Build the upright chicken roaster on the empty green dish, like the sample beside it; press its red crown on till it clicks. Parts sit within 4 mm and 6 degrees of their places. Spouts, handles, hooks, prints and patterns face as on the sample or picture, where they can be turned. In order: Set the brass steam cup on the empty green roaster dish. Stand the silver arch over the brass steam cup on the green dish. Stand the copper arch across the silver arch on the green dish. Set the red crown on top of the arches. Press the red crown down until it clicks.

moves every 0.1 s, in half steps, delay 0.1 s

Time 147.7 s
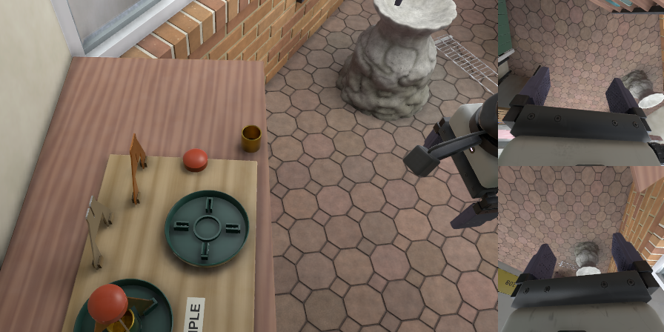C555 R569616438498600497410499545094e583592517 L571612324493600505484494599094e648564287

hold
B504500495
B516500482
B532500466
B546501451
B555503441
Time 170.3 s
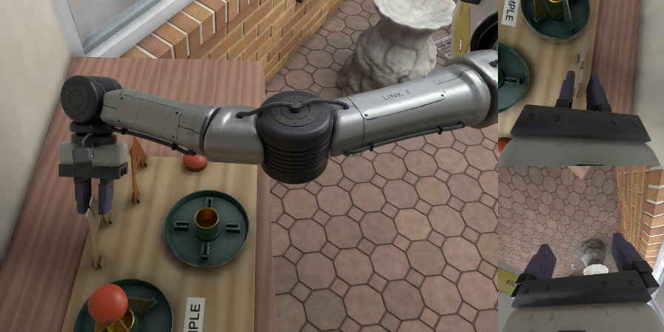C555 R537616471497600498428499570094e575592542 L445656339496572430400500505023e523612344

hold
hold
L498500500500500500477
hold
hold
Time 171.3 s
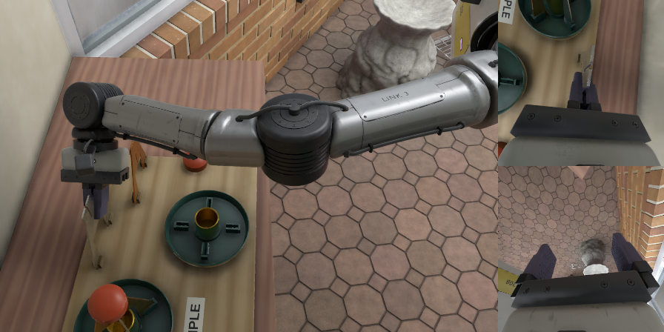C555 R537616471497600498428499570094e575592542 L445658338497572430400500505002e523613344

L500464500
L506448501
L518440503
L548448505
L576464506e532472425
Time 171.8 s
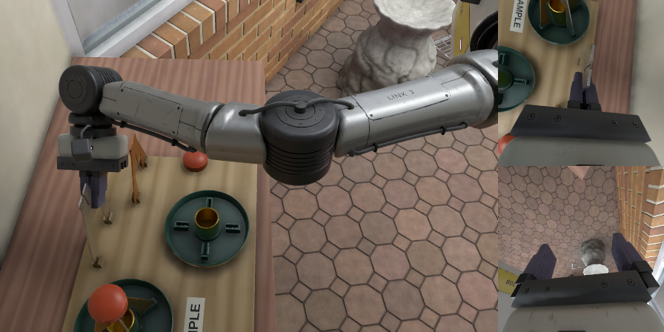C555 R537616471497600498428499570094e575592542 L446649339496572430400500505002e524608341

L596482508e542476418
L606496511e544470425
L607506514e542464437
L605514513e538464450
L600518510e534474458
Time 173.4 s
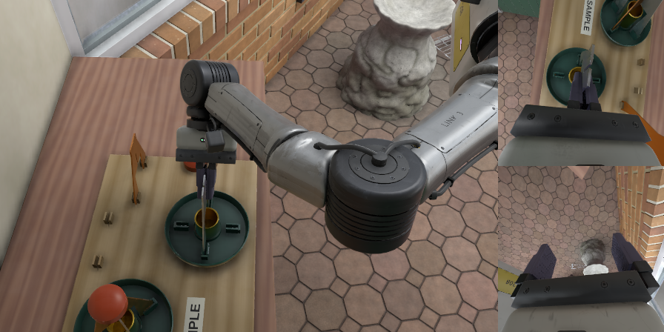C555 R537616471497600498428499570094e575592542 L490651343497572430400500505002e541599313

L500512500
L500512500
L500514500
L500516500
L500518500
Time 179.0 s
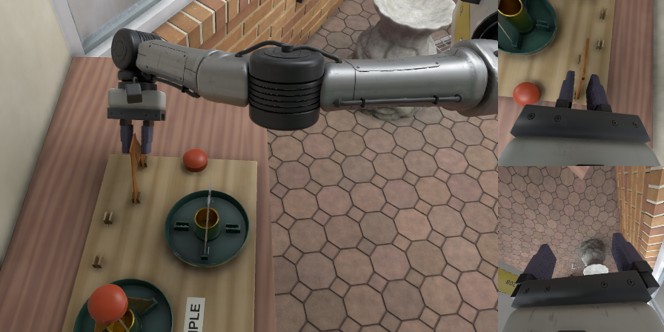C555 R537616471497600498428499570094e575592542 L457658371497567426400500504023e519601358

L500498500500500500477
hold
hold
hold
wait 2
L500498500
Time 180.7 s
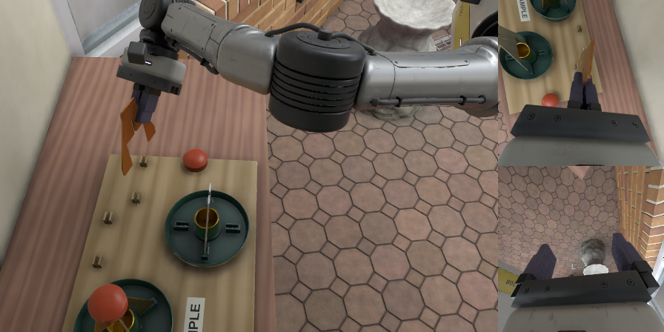C555 R537616471497600498428499570094e575592542 L462636372469567432409500541002e526584342

L546468482500538498500
L549476477500538498500
L550484473500536500500
L550490471500536500500e553504424
L551494469500536500500
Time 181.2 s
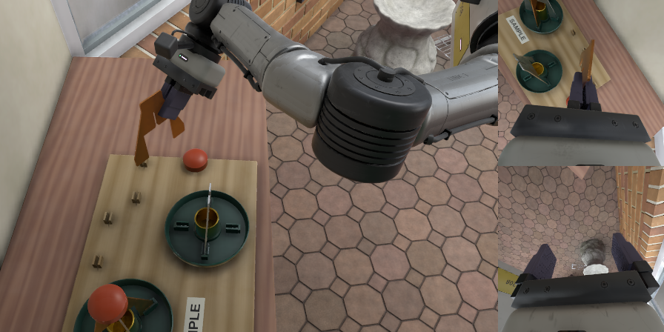C555 R537616471497600498428499570094e575592542 L475628367448567447428500570002e538581322

L549500468500538500500
L545506466500538500500e566552419
L544508461500536500500e572564420
L542512459500536500500
L541514457500538500500
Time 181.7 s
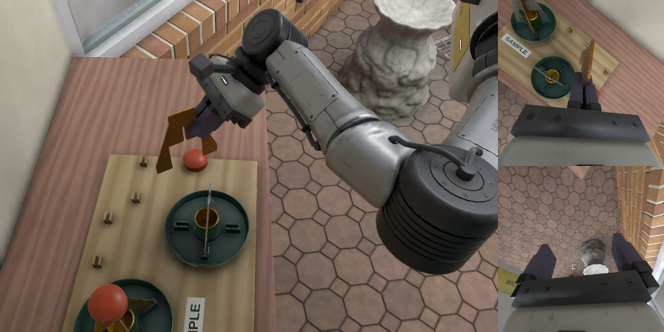C555 R537616471497600498428499570094e575592542 L487628358434567468456500590002e555591301

L535518456500538500500
L529520453500538500500
L517522450500536500500
L507522449500534500500
L497520459500528502500
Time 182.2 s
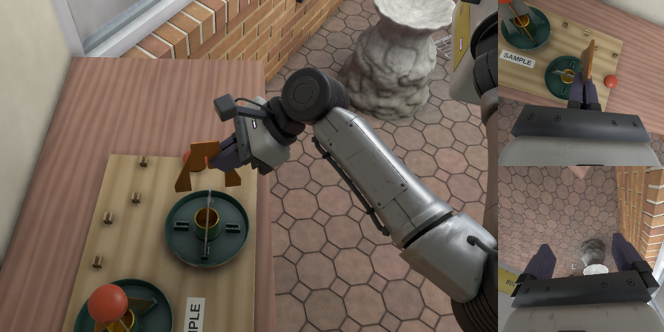C555 R537616471497600498428499570094e575592542 L496633346427568492490500599002e579610285

L491520472500518502500
L492512486498508500500
L496506497
L498500500500500500500
L500500500
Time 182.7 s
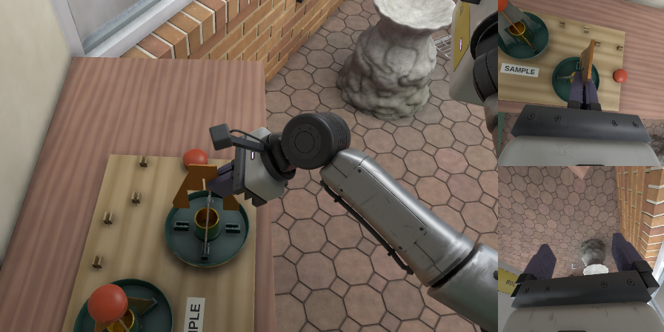C555 R537616471497600498428499570094e575592542 L495638340426568503504501600002e588616283

hold
hold
hold
L504504501500500502500
L508508499502500502500e510518500
L508514499e510518500
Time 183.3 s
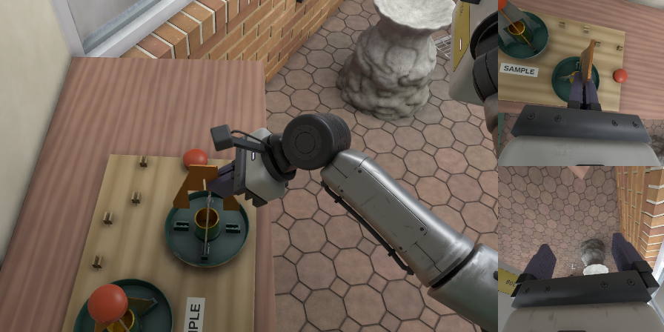C555 R537616471497600498428499570094e575592542 L495638340426567503504501600002e588617283

L504516501e506508499
L500524500e502500500
L498528500e502494498
L500530500e502490498
L502530500
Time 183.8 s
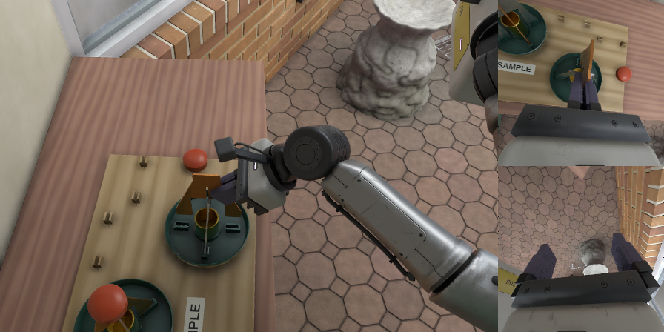C555 R537616471497600498428499570094e575592542 L496644340426567503504500600002e590618283

L500524500
L498520500
L496516499
L494512501
L494508501
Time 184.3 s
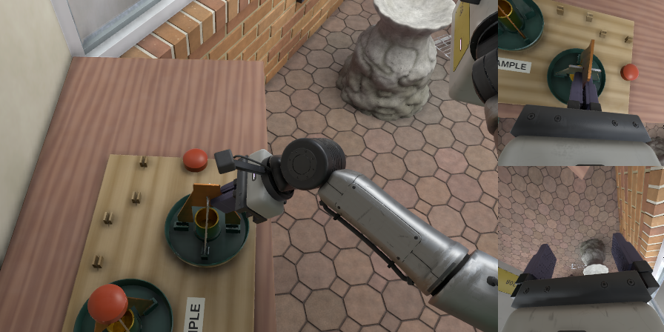C555 R537616471497600498428499570094e575592542 L496650340426567503504500600002e590617283

L494508501e494486499
L496510499
L500510500
L500510500
L500512500
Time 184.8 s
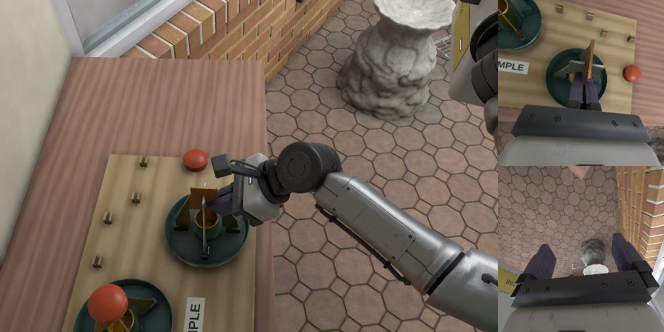C555 R537616471497600498428499570094e575592542 L495653340426567503504500600002e589615283

L500514500
L500514500
L500512500
L500510500
hold
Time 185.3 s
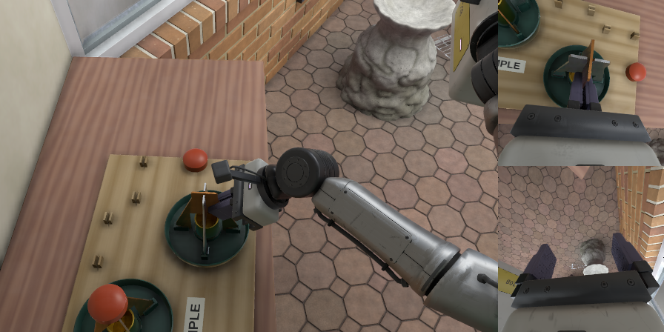C555 R537616471497600498428499570094e575592542 L495657340426567503504500600002e588615283

hold
hold
L502500500
hold
hold
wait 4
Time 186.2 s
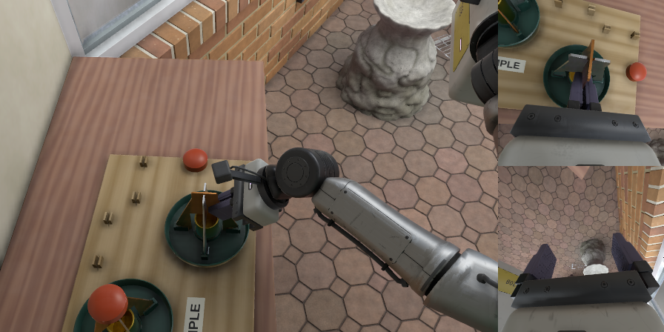C555 R537616471497600498428499570094e575592542 L495657340426567503504500600002e588615283

hold
L500500500500500500519
hold
hold
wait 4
L506494499
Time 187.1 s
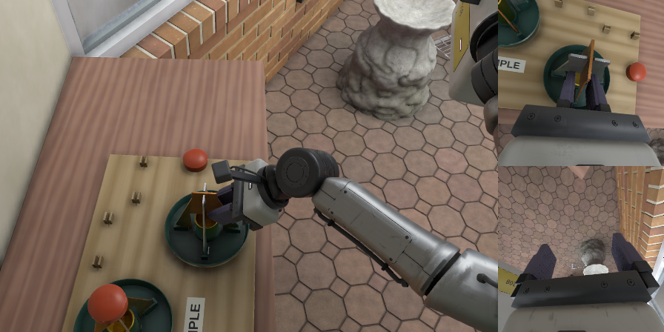C555 R537616471497600498428499570094e575592542 L495657340426567503504500600021e588615283

L516484499
L528472501
L538460503500500500540
L538460517500500500540
L529472540500502500540
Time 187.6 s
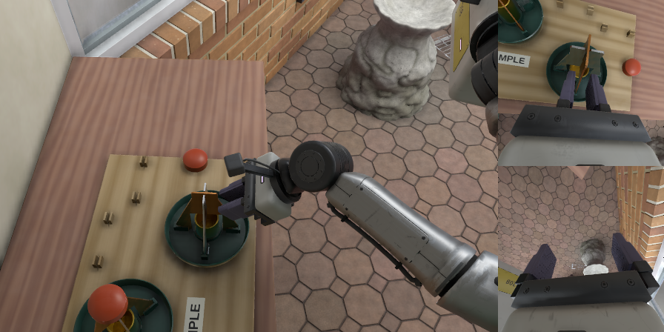C555 R537616471497600498428499570094e575592542 L500651340426567503504500600021e593617282

L516486568500502500540
L502498590500502500540
L488508599500502500540
L476514599500502498540
L464522593500502498532
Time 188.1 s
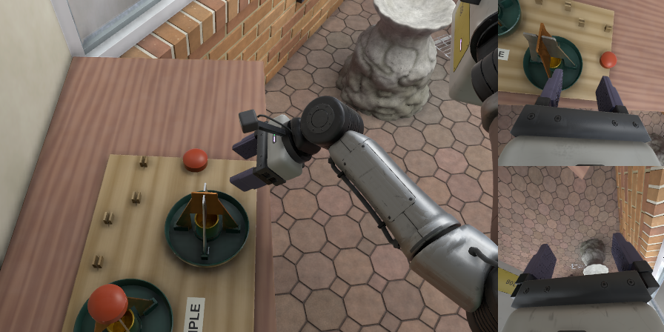C555 R537616471497600498428499570094e575592542 L503648358426567504506500600062e578610286

L454530585e386454568
L445538567
L439540546
L445540522500502498500
L459530503e481516517
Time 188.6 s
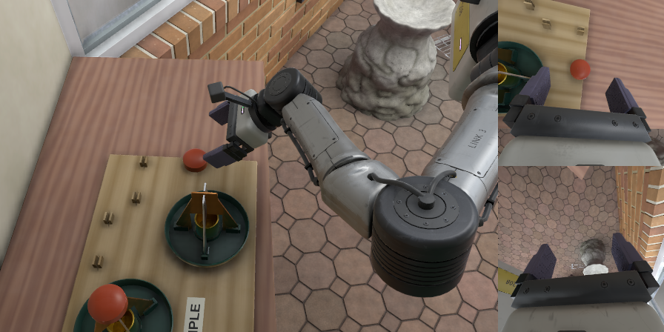C555 R537616471497600498428499570094e575592542 L490656378426567505506500600094e551601302

L477518494e498518500
L491510494
L496502497
L498500500
hold
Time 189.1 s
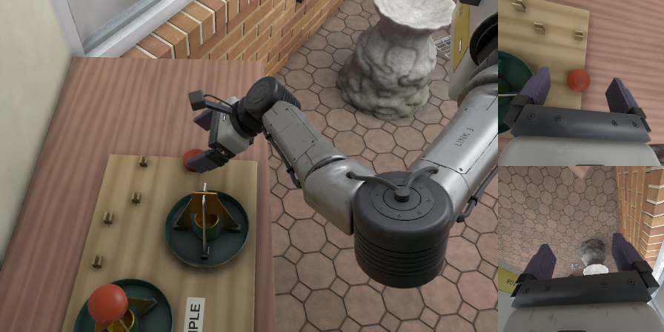C555 R537616471497600498428499570094e575592542 L484661378427568505507500600094e548603305

hold
L500502500500500500476
L494512499
L488526500
L484536501
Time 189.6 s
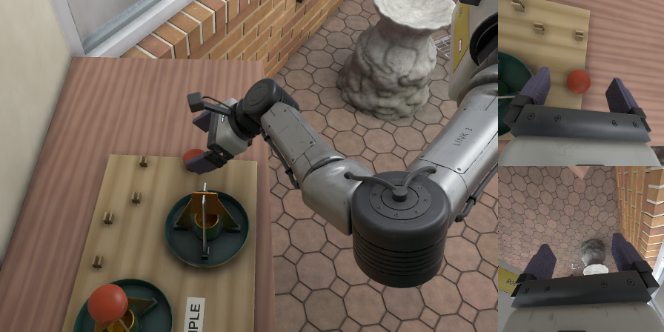C555 R537616471497600498428499570094e575592542 L483663378427568505507500600094e548604305

L481538503
L484534501
L490526500
L494514501
hold
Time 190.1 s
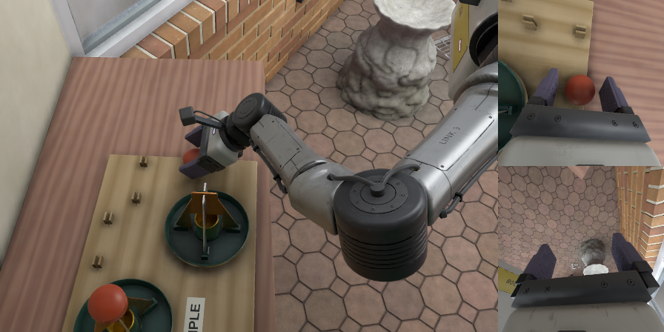C555 R537616471497600498428499570094e575592542 L479671379427568505507500600070e545607308

L500500500
L500500500500500500460
L500500500500500500460
L500500500500500500460
hold
L500500500500500500460
L500500500500500500460
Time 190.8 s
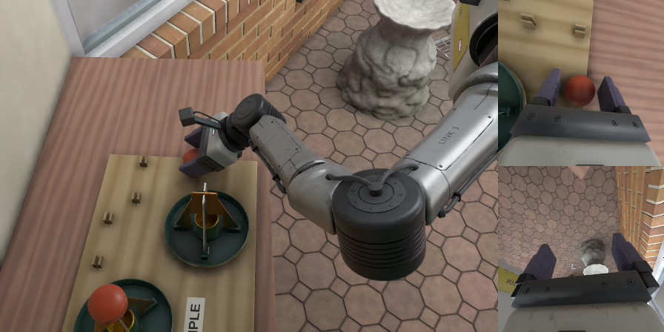C555 R537616471497600498428499570094e575592542 L479671379427568505507500600059e544607308

L500500500500500500460
L500500500500500500490
L500496500500500500490
L500480500500498500490
L500460498500496500500e505482497
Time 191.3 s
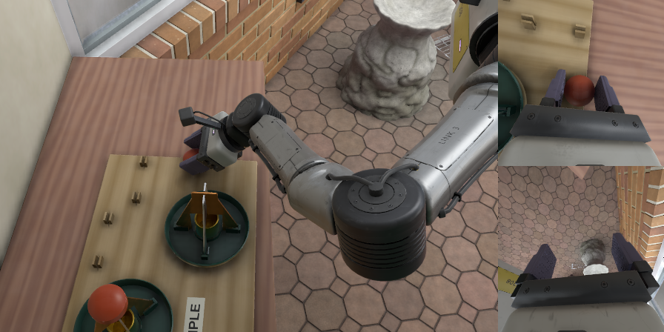C555 R537616471497600498428499570094e575592542 L479671379427568505507500600049e544607308

L501432492500488500500e507470495
L501408484500480502500e512466490
L503398470500476500500e519468485
L508398455500474500500e529472477
L514408435500474500500
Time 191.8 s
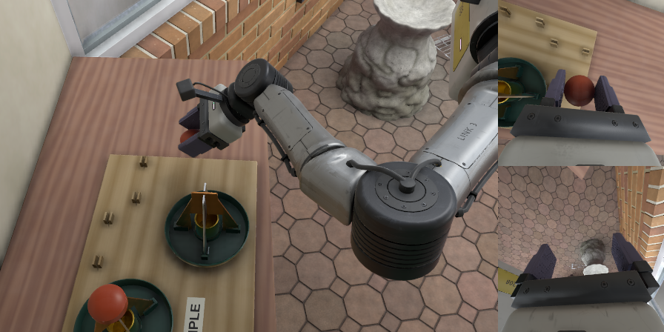C555 R537616471497600498428499570094e575592542 L480650374427568494492500600049e547600305

L517422422500474500500
L519440406498472500500
L521458398498474500500
L521480396500476500500
L519498406500478500500
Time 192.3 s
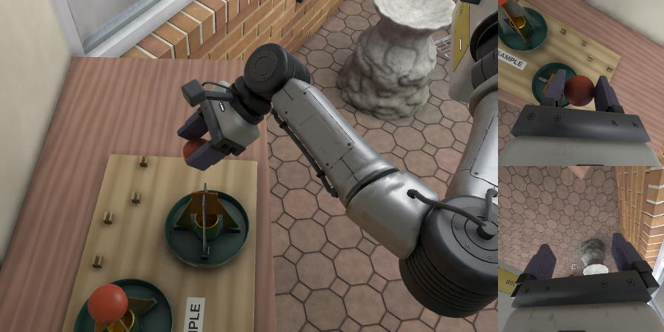C555 R537616471497600498428499570094e575592542 L485633351430568477469500595049e561600295

L514512433500484500500
L507520465500490500500
L501516486
L501508496
hold
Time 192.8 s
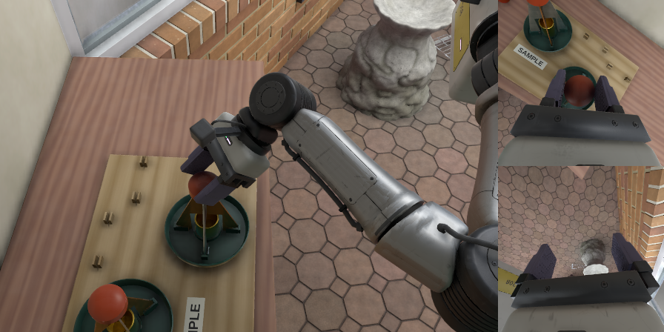C555 R537616471497600498428499570094e575592542 L487636338433568470459500591049e571605289

hold
hold
L498500502
hold
L500500500
hold
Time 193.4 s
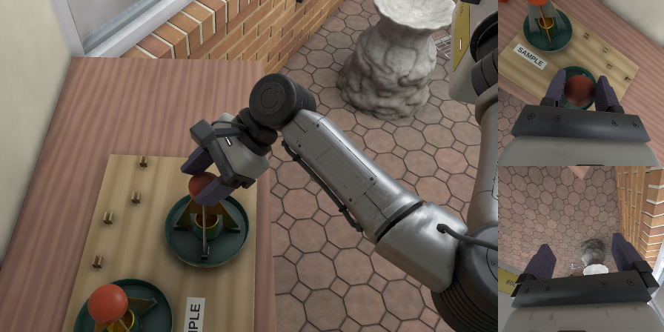C555 R537616471497600498428499570094e575592542 L488636339433568470459500591049e571605289

L498504500
L496506501
L498510502
L500512500
L500514500
L500514500
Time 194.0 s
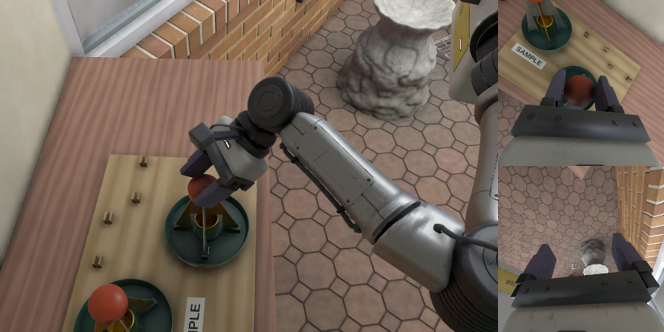C555 R537616471497600498428499570094e575592542 L487638339433568470459500591049e570605289

L500516500
L500516500
L500510500
hold
hold
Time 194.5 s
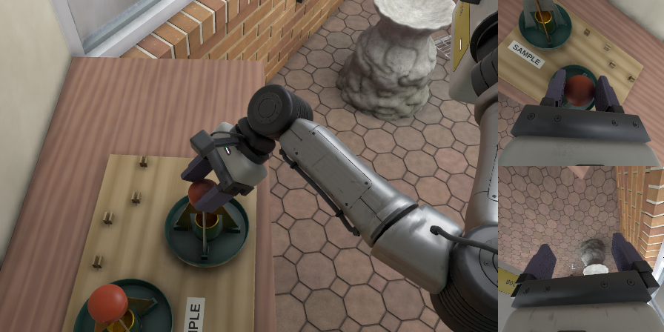C555 R537616471497600498428499570094e575592542 L487641339433568470459500591049e570606289

L502500500
hold
L500500500
hold
L500500500
hold
hold
hold
L500500500500500500514
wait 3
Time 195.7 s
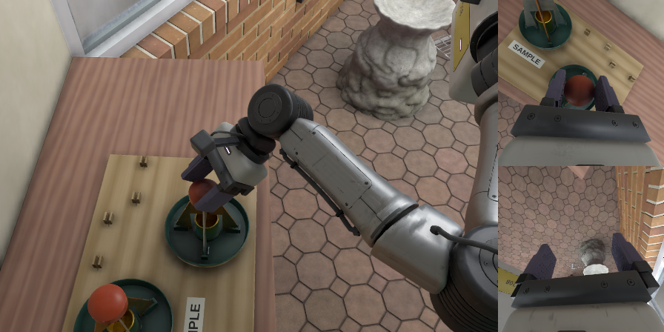C555 R537616471497600498428499570094e575592542 L487641339433568470459500591049e570606289

hold
hold
hold
L500494500
L500482500500500500476
L500474500
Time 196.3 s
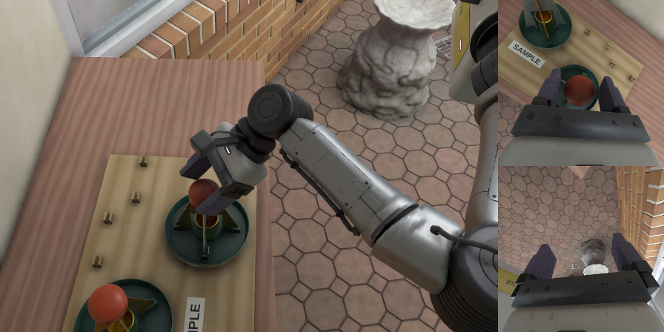C555 R537616471497600498428499570094e575592542 L487641339433568470459500591063e570606289

L500470500
L500476498
hold
L502498500
L500500502498500500481
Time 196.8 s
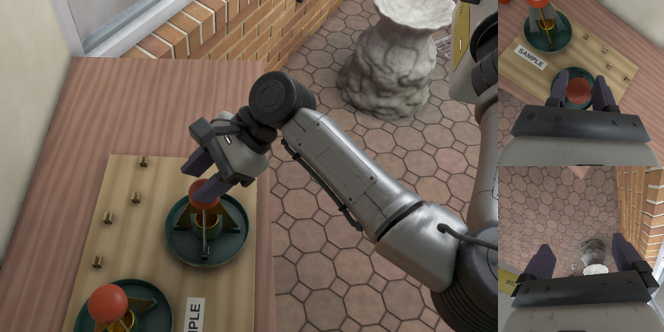C555 R537616471497600498428499570094e575592542 L487635338433568470459500591039e570605289

L500500500
hold
hold
hold
hold
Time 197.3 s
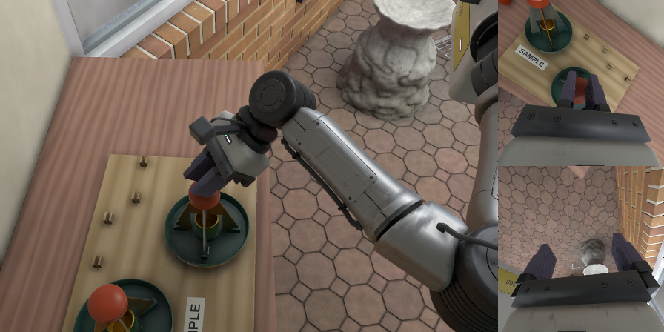C555 R537616471497600498428499570094e575592542 L487635338433568470459501591020e570605289

L500502502
L500506500
L500512500
L500514500
L500514500
L502520500500500500500
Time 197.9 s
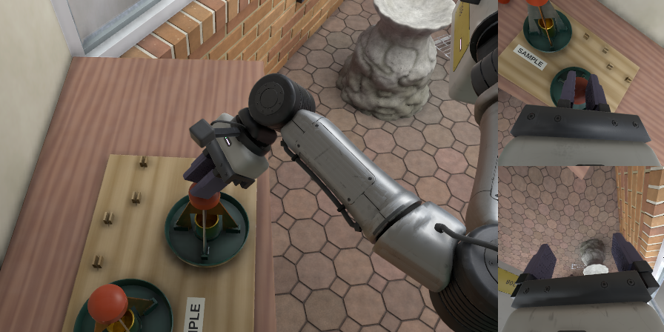C555 R537616471497600498428499570094e575592542 L487636339432567470459500591020e570605289

L504526501
L506532501
L506536501
L510538502
L512538502
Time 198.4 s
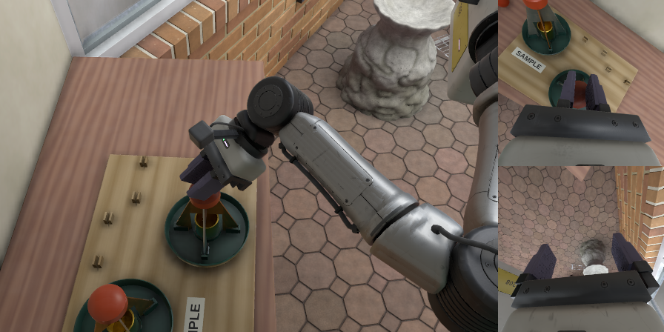C555 R536616471497600498428499570094e575592542 L486637338430565469459499591021e570606289

L514540503
L514542503
hold
hold
L515540505
L516526503
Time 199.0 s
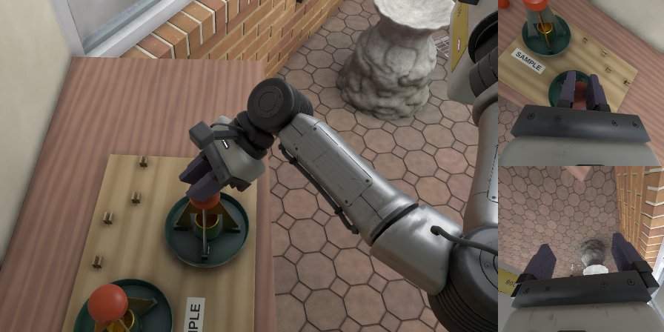C555 R536616471497600498428499570094e575592542 L486637338430564469459499591021e570606289

L516508503502500490540
L517480505501500492540
L519452506501498496540
L534432514500500500540
L556434525500500500540
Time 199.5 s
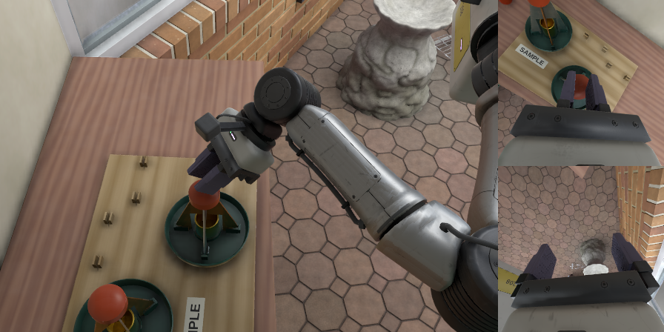C555 R538616472497600498428499570094e575592542 L489632339433567470459500591025e571605289

L571444533500500500540
L573456534500500498540
L558470525500500500540
L538480517500500500533
L519490508
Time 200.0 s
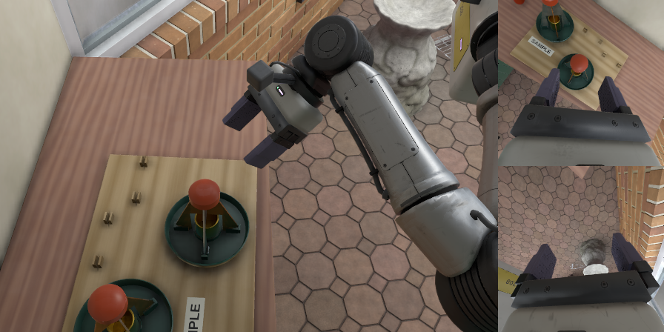C555 R537616471497600498428499570094e575592542 L506619347432567470459500591070e572603289

hold
L502502500
hold
hold
hold
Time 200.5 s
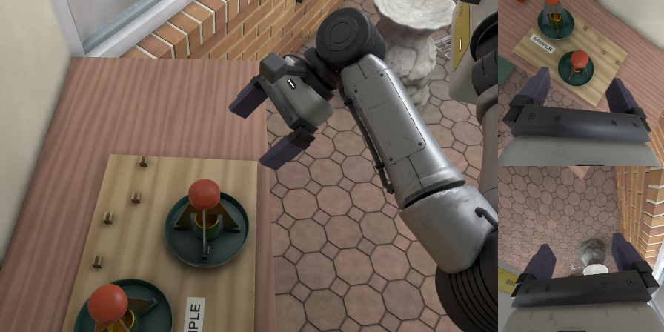C555 R537616471497600498428499570094e575592542 L508617348432567470459500591094e572603289

hold
hold
hold
hold
hold
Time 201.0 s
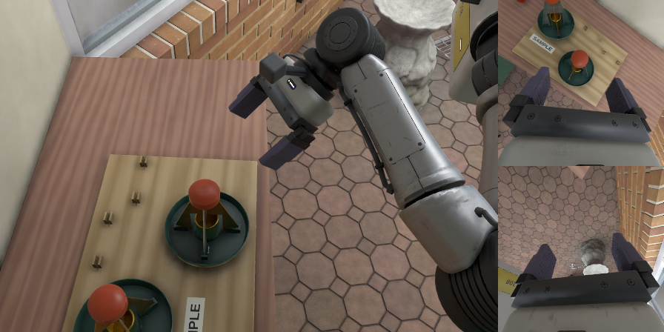C555 R537616471497600498428499570094e575592542 L508617348433567470459500591094e572603289

done
